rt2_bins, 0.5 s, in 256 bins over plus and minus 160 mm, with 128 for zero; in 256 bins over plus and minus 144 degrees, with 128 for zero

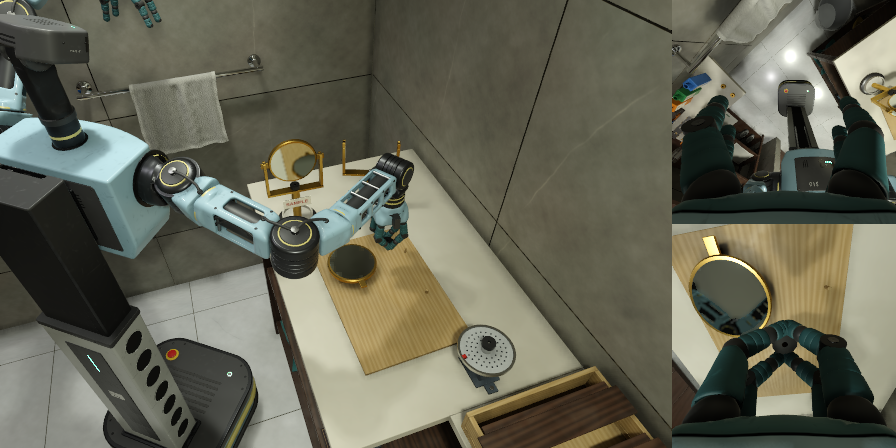R 292 -626 120, 0 0 -100, 53 -85 0, 0, tips 20 0 127, 19 5 131, -19 3 130, -19 -3 130. L 492 147 514, 0 0 -100, 0 -100 0, 112, tips 19 66 131, 19 -66 131, -19 -66 131, -19 66 131. Base. Camera -524 -781 986, 67 24 -70, 33 -94 -1

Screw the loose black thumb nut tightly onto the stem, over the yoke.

0 233 179 158 128 128 145 255 128 128 128 128 128 127 128 128 128 128 128 128 128 128 128 128 128 128 0 128 128 128 128 128 128 128 128 128 128 128 128 128 128 128
